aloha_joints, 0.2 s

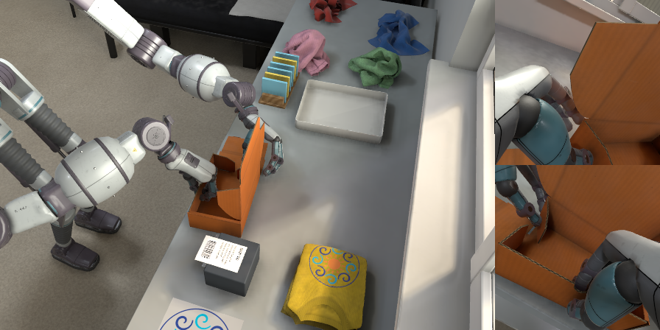R joints 61 39 -56 113 20 -79 58, 680 -108 768, 0 0 -100, 100 2 0, 0, tips 22 46 152, 30 63 153, 7 64 154. L joints 49 23 -28 87 59 -39 35, 810 30 770, 5 -83 -56, -100 -6 0, 38, tips 21 -25 153, 30 -84 155, 6 -83 154. Torso joints 448. Base. Camera 1067 -850 1830, -21 63 -75, 95 32 0
[0.857, 0.397, -0.480, 1.513, 1.037, -0.681, 0.607, 0.32, 0.021, -0.025, 0.153, 0.030, -0.084, 0.155, 0.006, -0.083, 0.154, 1.072, 0.681, -0.973, 1.980, 0.344, -1.378, 1.009, 0.00, 0.022, 0.046, 0.152, 0.030, 0.063, 0.153, 0.007, 0.064, 0.154, 0.448, 0.000, 0.000, 0.000]

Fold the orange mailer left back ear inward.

[0.858, 0.447, -0.465, 1.524, 1.074, -0.704, 0.583, 0.28, 0.021, -0.030, 0.153, 0.030, -0.084, 0.154, 0.006, -0.083, 0.154, 1.069, 0.678, -0.976, 1.973, 0.340, -1.375, 1.010, 0.00, 0.023, 0.065, 0.146, 0.030, 0.054, 0.150, 0.007, 0.054, 0.149, 0.448, 0.000, 0.000, 0.000]
